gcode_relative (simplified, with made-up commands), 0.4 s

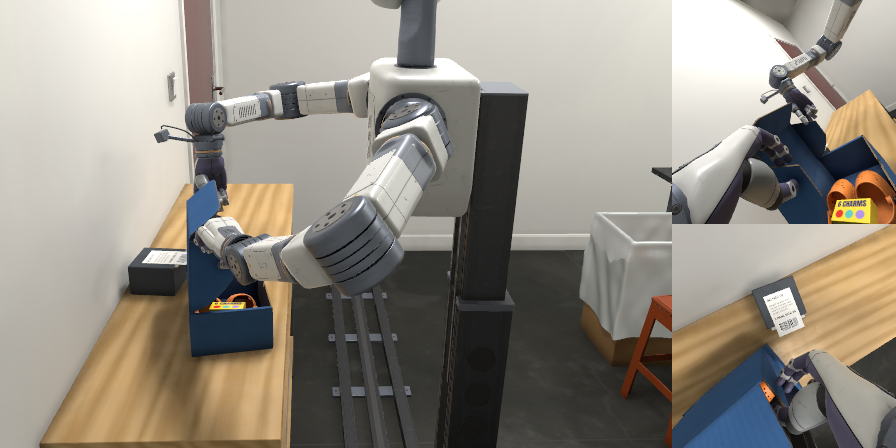R 473 -108 213, -30 67 -68, 30 -61 -74, 24, tips 15 28 125, 24 68 125, 6 65 125, -10 40 66, -21 40 59. L 424 101 213, 35 -58 -74, -34 66 -67, 23, tips 16 -28 125, 24 -66 126, 6 -65 125, -10 -40 66, -21 -39 60. Base. Camera 218 1297 730, -2 -94 -35, -100 1 1

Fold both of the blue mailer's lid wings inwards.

T1 G91 G1 X-2.8 Y-7.3 Z2.6 A2.3 B-3.1 C4.7 S36.4
T1 M100 (thumb) -0.1 -2.5 0.0
T1 M100 (index) -0.7 4.7 -0.1
T1 M100 (middle) -1.0 2.4 0.9
T1 M100 (little) -0.2 -1.0 0.9
T2 G91 G1 X-5.8 Y-1.1 Z0.5 A1.1 B-8.6 C-2.7 S35.9
T2 M100 (thumb) -1.0 5.3 0.2
T2 M100 (index) 0.0 -1.0 0.0
T2 M100 (middle) 0.0 -1.3 0.2
